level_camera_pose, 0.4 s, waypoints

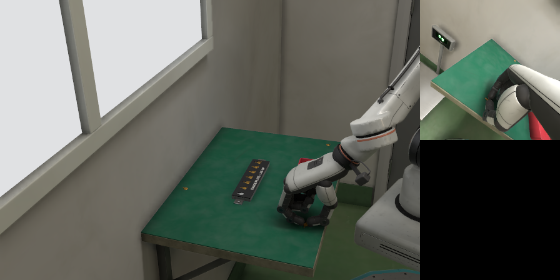R 200 769 1011, 0 100 0, -96 0 28, 0, tips 24 53 155, 26 79 157, 9 62 105, -14 57 94, -31 56 84. Camera 767, -2 46 89, 100 4 0
R550692503500600500404500528000t500500500i500500500m500500500r500500500l500500500

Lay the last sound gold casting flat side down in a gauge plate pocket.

Rt501505498i501495498m500500492r500500493l501501493
